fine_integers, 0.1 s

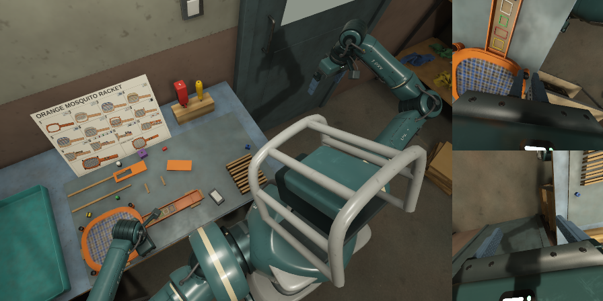R 382 -398 325, 0 0 -100, 0 100 0, 110. L 240 388 78, 0 -1 -100, -99 -17 0, 18. Base. Camera 28 225 989, 38 -25 -89, -48 -88 3
38171,-39836,32519,-9,31413,-4,11000,24039,38768,7798,24009,-20217,110,1765,0,0,0

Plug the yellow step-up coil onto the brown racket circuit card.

38143,-39839,32517,-7,31412,-3,11000,25842,40168,8248,24701,-19368,112,2865,-16,13,4
